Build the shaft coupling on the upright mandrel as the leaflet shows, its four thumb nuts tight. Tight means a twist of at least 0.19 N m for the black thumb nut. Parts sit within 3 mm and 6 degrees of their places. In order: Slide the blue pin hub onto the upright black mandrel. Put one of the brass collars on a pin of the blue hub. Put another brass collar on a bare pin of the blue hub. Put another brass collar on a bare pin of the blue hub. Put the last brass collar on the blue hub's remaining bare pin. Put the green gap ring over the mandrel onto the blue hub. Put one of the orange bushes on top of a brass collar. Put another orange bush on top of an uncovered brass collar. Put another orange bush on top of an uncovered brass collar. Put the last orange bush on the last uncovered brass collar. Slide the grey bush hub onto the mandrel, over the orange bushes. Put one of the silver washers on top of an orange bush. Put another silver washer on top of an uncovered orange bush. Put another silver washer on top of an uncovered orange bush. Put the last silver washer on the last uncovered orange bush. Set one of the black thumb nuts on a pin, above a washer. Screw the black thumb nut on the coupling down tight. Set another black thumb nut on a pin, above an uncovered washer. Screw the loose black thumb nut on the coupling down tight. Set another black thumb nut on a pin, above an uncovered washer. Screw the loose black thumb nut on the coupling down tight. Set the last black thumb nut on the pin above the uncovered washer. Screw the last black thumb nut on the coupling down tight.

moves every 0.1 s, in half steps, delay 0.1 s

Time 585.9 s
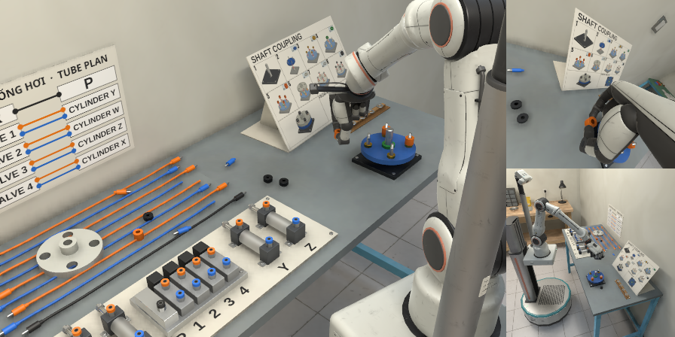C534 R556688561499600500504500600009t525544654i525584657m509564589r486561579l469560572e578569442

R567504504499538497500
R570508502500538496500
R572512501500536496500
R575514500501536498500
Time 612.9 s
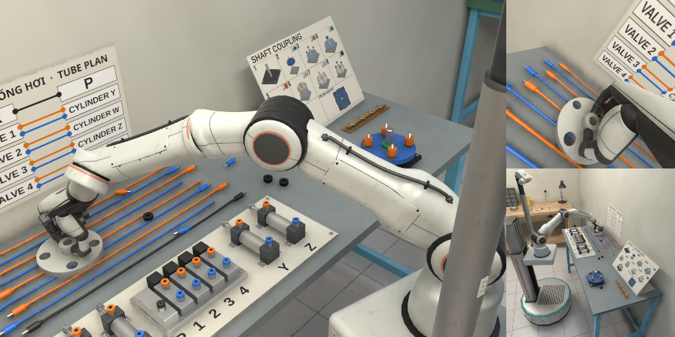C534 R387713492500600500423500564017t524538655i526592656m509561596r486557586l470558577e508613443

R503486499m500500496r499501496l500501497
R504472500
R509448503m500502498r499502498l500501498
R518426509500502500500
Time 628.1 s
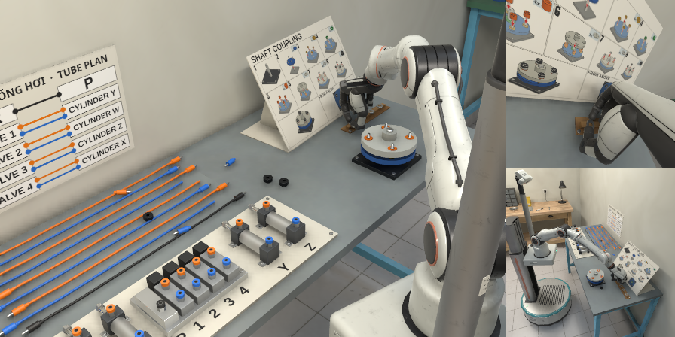C534 R572715625500600500474500597006t525544654i526582656m509561602r486557590l470556581e584614498

Rm500501497r500501497l500501498
Rm500500495r500500496l501501496
Rm500500495r500500496l501501496
Rm500500496r500501496l500501497
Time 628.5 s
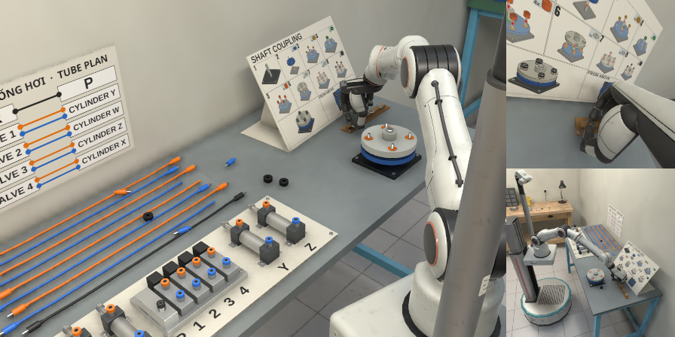C534 R572715625500600500474500597006t525545654i526583656m509562598r486557588l470557579e584614498

Rm500500496r500501496l500501497
Rm500501496l500501497
R499496497r499501497
R499488497
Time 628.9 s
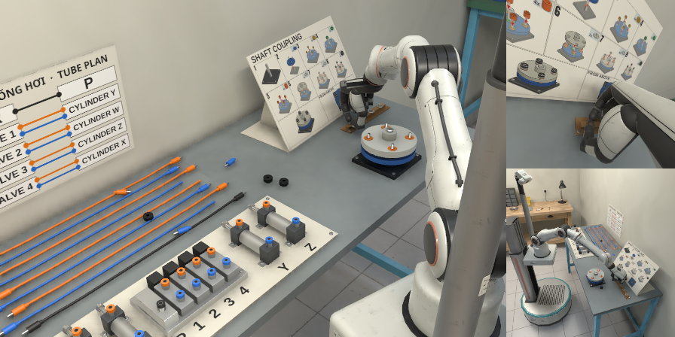C534 R572715625500600500474500597006t524545654i525583657m509563593r486558584l469558576e584614498

R499478497
R501460496
R505442491
R515426478i501496498r500501499
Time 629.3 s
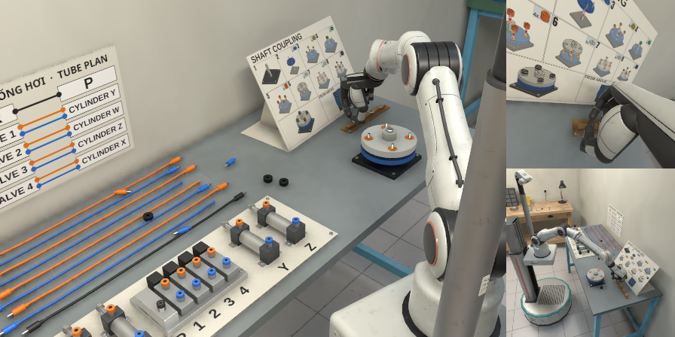C534 R572709625500600500474500597006t524545654i525583657m509563593r486559583l469558575e584612496

R524422460i501497498
R537436439m500500499
R548456422
R553470415497498501500m499500500r500501500
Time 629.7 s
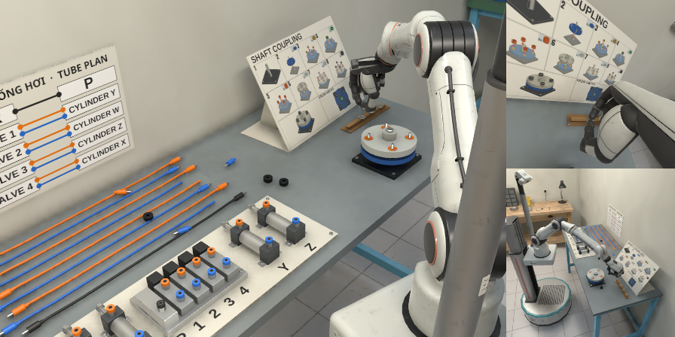C534 R579695615500600501474499597006t524545654i526583656m509563593r486559582l469558575e586599487

R554472413m500500501r500500501
R554472411m500500502r500500502l501499501
R554472413m500500503l501499502
R554474413r500500502
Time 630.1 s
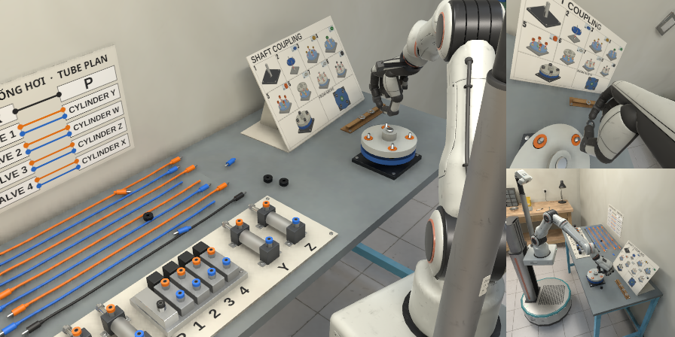C534 R590689596500600501474499596006t524545654i526583656m509563594r486559584l470558576e590585473

R553478415
R547502424m500500501
R539528435
R523544462
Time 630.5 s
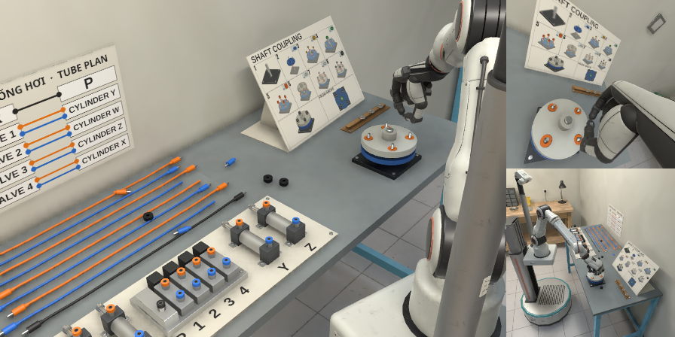C534 R602689578500600501474499596006t524545654i526583656m509563596r486559585l470557577e593576458

R508538484l500500501
R502524494
Rm500500499r500500499l500500499
R501498498500500500500m500500498r500500498
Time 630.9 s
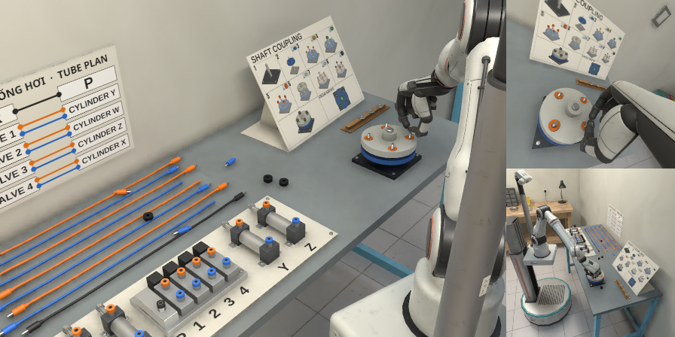C534 R603694576500600500473500596006t524545654i526583656m509563596r486559585l469557578e594577460

Rl501501498
Rm500500498r499501498
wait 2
R498500499
R494504498
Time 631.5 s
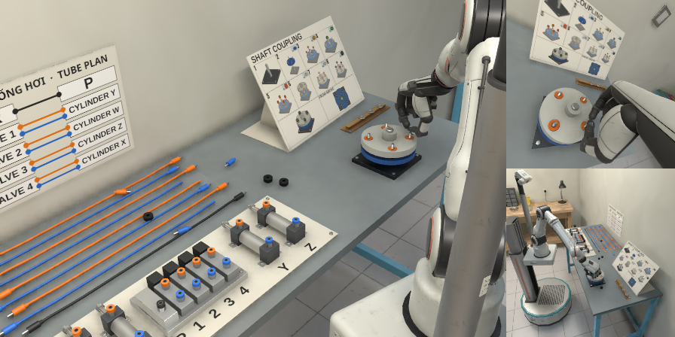C534 R603694576499600500473500596006t524545654i526583656m509563593r485560583l469558576e594577460

R494508498
R497508497
R499510497
R499510497
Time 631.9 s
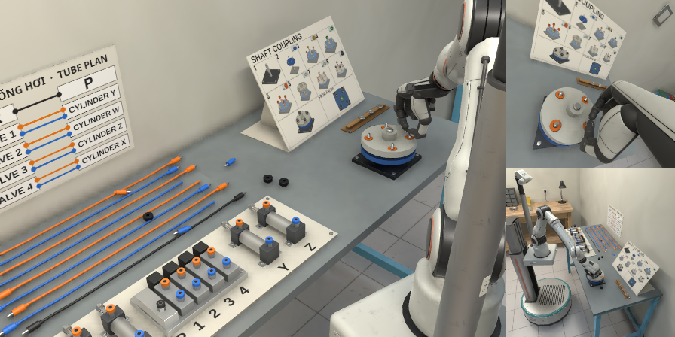C534 R602696576500600500473500596006t524545654i526583656m509563593r485560583l469558576e594577461

R501510498
R501508498
R501508498
R499508497
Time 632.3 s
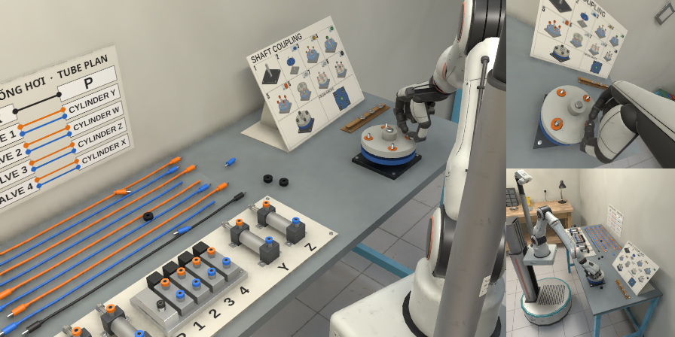C534 R602699576499600500473500596006t524545654i526583656m509563593r485560583l469558576e594578462

R499508497
hold
R499502497l500500499
hold
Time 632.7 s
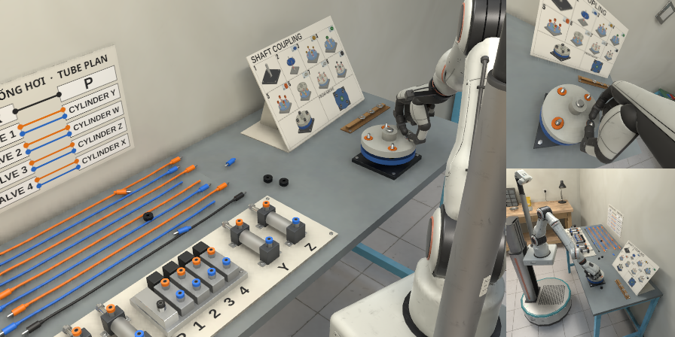C534 R602700576500600500473500596006t524545654i526583656m509563593r485560583l469558575e594578462

hold
Rt500502499i500498499l501500500
Rt500501500i500499500
R499500497t500499500i500501500l500500501
R499498497t500498500i500502500
Rt500497500i500503500
R501494498t500496500i500503500
